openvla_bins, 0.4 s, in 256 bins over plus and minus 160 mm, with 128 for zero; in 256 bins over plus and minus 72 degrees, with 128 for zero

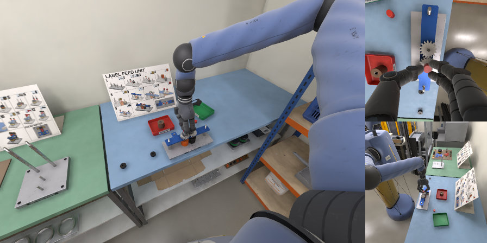R 10 39 740, 0 72 69, 44 62 -65, 10, tips 0 -17 176, 15 16 178, -15 15 177. Base. Camera 673, 0 -72 -70

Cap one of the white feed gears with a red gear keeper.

128 133 133 128 128 128 0 128 128 128 128 128 128 128 128 128 128 128 128
